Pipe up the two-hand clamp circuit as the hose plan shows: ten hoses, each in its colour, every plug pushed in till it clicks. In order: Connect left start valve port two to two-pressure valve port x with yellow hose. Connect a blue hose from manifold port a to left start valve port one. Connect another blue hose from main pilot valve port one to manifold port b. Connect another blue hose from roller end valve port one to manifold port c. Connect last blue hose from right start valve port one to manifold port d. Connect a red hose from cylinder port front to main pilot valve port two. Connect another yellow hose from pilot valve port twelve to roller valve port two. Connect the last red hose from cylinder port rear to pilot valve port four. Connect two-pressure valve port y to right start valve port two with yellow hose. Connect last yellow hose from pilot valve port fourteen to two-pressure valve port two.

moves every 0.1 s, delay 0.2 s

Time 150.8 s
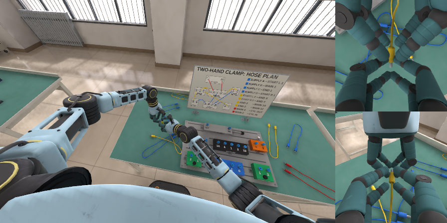C554 R494653342440551561572500570004t519490631i519510631m481510631r481490631e569616244 L486659350518597482429500429005t519511630i519489630m481494630r481504630e429576307

Rt500504500i500495500m500495500r500505500
Rt500504500i500494499m500494499r500506499
Rt500505500i500494499m500493499r500507499
Rt500506500i500494499m500497499r500503499
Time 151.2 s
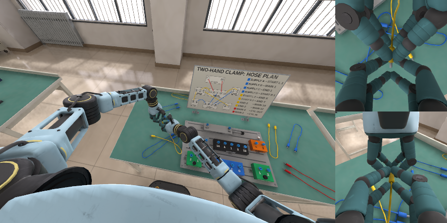C554 R494653342440551561572500570000t519493632i519506632m481509633r481491633e569616244 L486659350518597482429500429005t518511630i519489630m481494630r481504630e429576307

Rt500503499i500496498m500495498r500505498
R500499499500500500500t500511494i500482491m500481491r500519491
Rt500523486i500465476m500465477r500535477
Rt500532476i500454458m500453459r500547458
Rt500533474i500453453m500452454r500549453
Ri500453453
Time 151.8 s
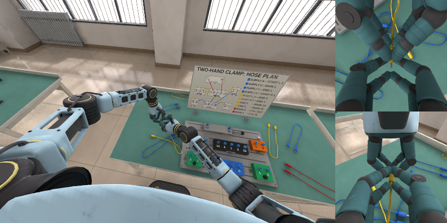C554 R494653342440552561572500570000t519497630i519505632m481507632r481493632e569616244 L486659350518597482429500429005t518511630i519489630m481494630r481504630e429576307

hold
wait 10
Lt500492496i500514493m500513493r500487493
Lt500499500i500499500m500501500r500501500
Lt500502500i500498500m500498500r500502500
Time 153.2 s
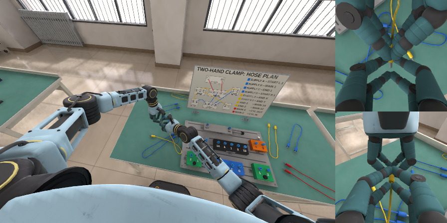C554 R494653342440552561572500570000t519497630i519505632m481507632r481493632e569616244 L486659350518597482429500429005t518511630i519489630m481494630r481504630e429576307

Lt500504500i500496500m500496500r500504500
Lt500508500i500494500m500491500r500511500
Lt500508500i500493500m500491500r500511500
Lt500504501i500497501m500492501r500510501
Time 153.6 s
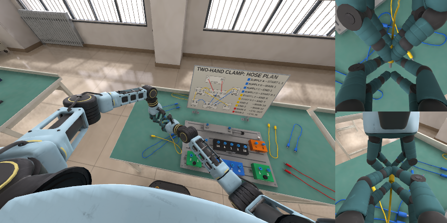C554 R494653342440552561572500570000t519497630i519505632m481507632r481493632e568616244 L486659350518597482429500429012t518514630i519485630m481491630r481507630e429576307

hold
hold
Lm500498500
hold
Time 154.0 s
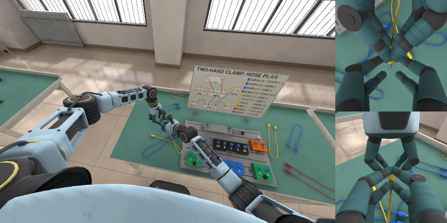C554 R494653342440551561572500570000t519497630i519505632m481507632r481493632e568616244 L486659350518597482429500429022t518519631i519481631m481482631r481518631e429576307

hold
R504498499 L498496501
R511495498 L493490506i500499500
R522490497 L486491505502495502500
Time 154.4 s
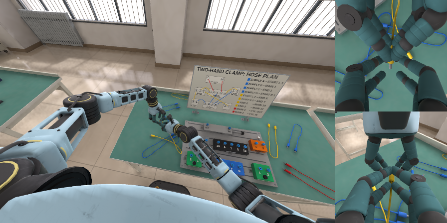C554 R494653342440551561572500570000t519497630i519505632m481507632r481493632e569616244 L486659350518597482429500429021t518519631i519481631m481481631r481518631e429576307

R534486496 L477499498504486504500
R542482495 L472516484507475508500
R546481495 L470534469508466512500
R542483495 L472546461507465514500
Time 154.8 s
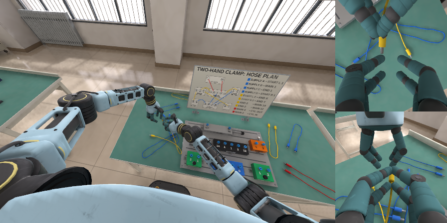C554 R503649341440552561572500570000t519497630i519505632m481507632r481493632e577615242 L480657351517598486437500422022t518519631i519481631m481481631r481519631e421575305

R533486496 L477549463505468513500e491513489
R522491498 L483543472503477509500e501513494
R511495499 L489534483502486505500
L494523491501494503500
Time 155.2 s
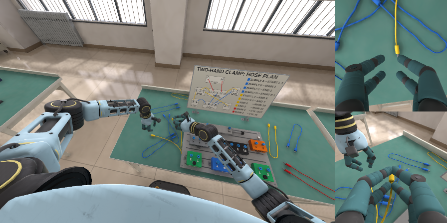C554 R516643341440551561572500570000t519497630i519505632m481507632r481493632e588612240 L470673340503600498473499404022t518519631i519481631m481481631r481519631e416579301

hold
hold
hold
hold
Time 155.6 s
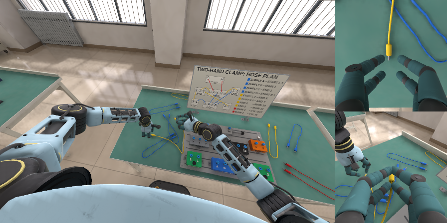C554 R518643341440551561572500570000t519497630i519505632m481507632r481493632e588612240 L468681336500600500482500402022t518519631i519481631m481481631r481519631e417581300

hold
hold
hold
hold
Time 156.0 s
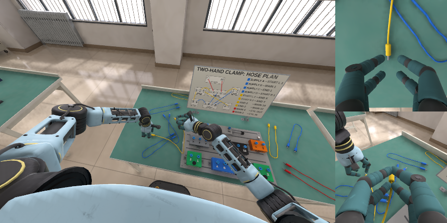C554 R518643341440551561572500570000t519497630i519505632m481507632r481493632e588612240 L468681336500600500481500402022t518519631i519481631m481481631r481519631e417581300

L501499499
hold
hold
hold
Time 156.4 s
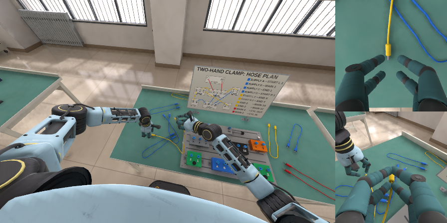C554 R518643341440551561572500570000t519497630i519505632m481507632r481493632e588612240 L468681337500600500481500402022t518519631i519481631m481481631r481519631e417582300

hold
hold
hold
hold
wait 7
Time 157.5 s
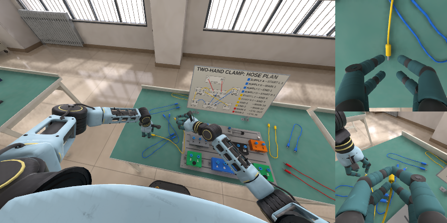C554 R518643341440551561572500570000t519497630i519505632m481507632r481493632e588612240 L468681337500600500481500402022t518519631i519481631m481481631r481519631e417582300

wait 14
L500508501
L500516503
L500520503
L500518503
L500515501
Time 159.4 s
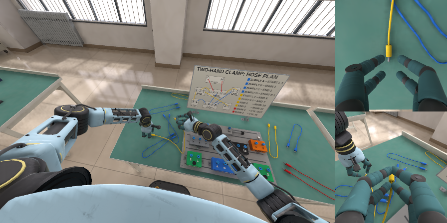C554 R518643341440551561572500570000t519497630i519505632m481507632r481493632e588612240 L468685337500600499481499402022t518519631i519481631m481481631r481519631e420584300

L501512499t500495500i500506500m500504500r500495500
L500507499
Lt500495500i500506500m500504500r500495500
R500500499 Lt500495500i500505500m500504500r500495500
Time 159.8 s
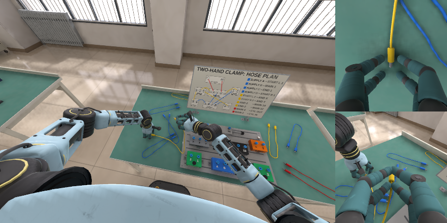C554 R518643341440551561572500570000t519497630i519505632m481507632r481493632e588612240 L468690338500600500481500402018t518517631i519482631m481482631r481517631e423587300

Lt500495500i500506500m500504500r500495500
Lt500495500m500504500r500495500
Lt501500500i500501500m500504500r500495500
Lm500504500r500495500
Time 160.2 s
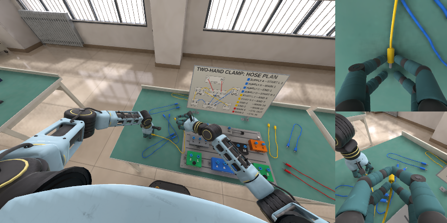C554 R518643341440551561572500570000t519497630i519505632m481507632r481493632e588612240 L468690339500600500482500402010t518512631i519486632m481487631r481511631e423587300

Lm500504500r500495500
Lt500501500m500504500
Lm500505500
Lt500499500m500501500
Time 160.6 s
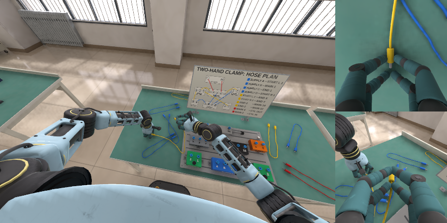C554 R518643341440551561572500570000t519497630i519505632m481507632r481493632e588612240 L468690339500600500482500402010t519512631i519485631m481491631r481506631e423587300

Lt500492497i500512495m500511495r500489494
Lt500485493i500523489m500520488r500479487
L499502498t500482490i500529484m500527483r500473482
L499495497t500483491
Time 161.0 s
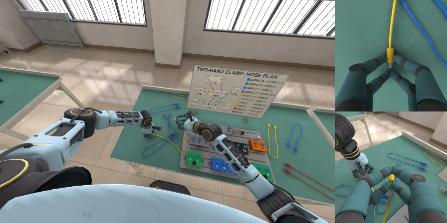C554 R518643341440551561572500570000t519497630i519505632m481507632r481493632e588612240 L468690339500600500482500402007t519510630i519487631m481493630r481504630e423587300

L500486497t500484492m500525484
L501473498500500498500t500485493
R500499498 L501463497499499495500
R501499496497504497500 L502453494498498488500e466476496
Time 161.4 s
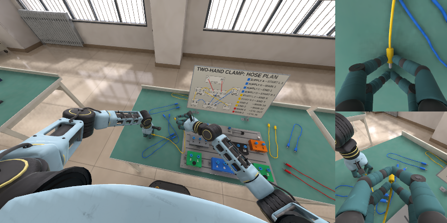C554 R518643341440551561572500570000t519497630i519505632m481507632r481493632e588612240 L468686338500600500481500402005t519509629i519487630m481494630r481504630e420584300

R502499492493508494500 L504445490496497480500
R503499488487515490500 L507438484494496470500
R504499484482521487500e471510497 L509435481493495462500
R508499481476527485500e464510505 L510435478493494458500
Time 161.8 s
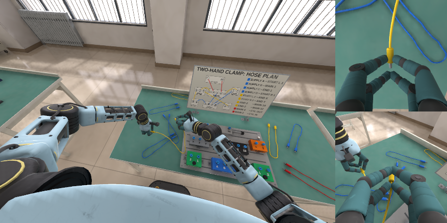C554 R519643338449560562577501564000t519497630i519505632m481507632r481493632e584614237 L470668335522597497485501401005t519509630i519487630m481494630r481504630e405576295

R511500479471531485500r500546454e460507514 L510438479494493457500
R514501478468533487500 L509445481495494460500
R516501477466534490500 L508453484497495465500
R518502475465535494500 L506464488498496473500
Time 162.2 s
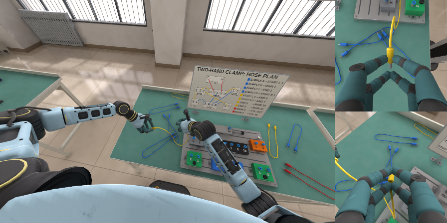C554 R524644332481585550594502533000t519497630i519505632m481505632r481494632e572617240 L475645328567574495492500400005t519509630i519487630m481494630r481504630e390569282

R519503472465536497500 L505474492499496481500
R521503468466536501500 L503485495499498488500
R521504466469536504500e495495514
R521507467473534507500e531494514
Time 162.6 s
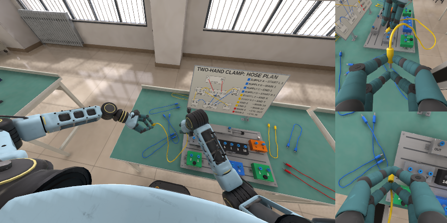C554 R530646323499598519600502494000t519497630i519505632m481505632r481494632e560616247 L477635324583556497497500400005t519509630i519487630m481494630r481504630e386568275

R521509469477531507500e549494510
R521514470480527508500e546495501
R518524472484523509500e530499489
R514533476488518508500e516503483
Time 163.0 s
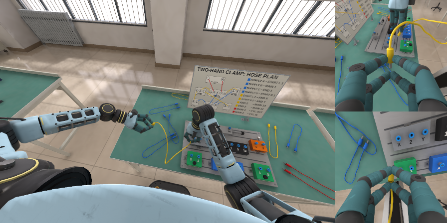C554 R537649311493599489589501454000t519497630i519505632m481505632r481494632e572614249 L477634324585553497497500400005t519509630i519487630m481494630r481504630e386568275

R509534482492512506500
R506526489495506503500
R503515495
hold
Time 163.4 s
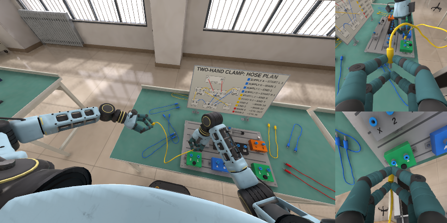C554 R541659304481596477577500437000t519497630i519505632m481505632r481494632e576615244 L477634324585553497497500400005t519509630i519487630m481494630r481504630e386568275

hold
hold
L501499498
hold
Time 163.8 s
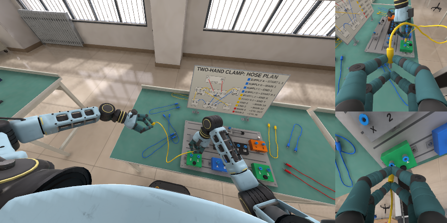C554 R542662303481595476577500436000t519497630i519505632m481505632r481494632e576615243 L477634324585553497497500400005t519509630i519487630m481494630r481504630e386568275

hold
L502500498
R502500499
hold
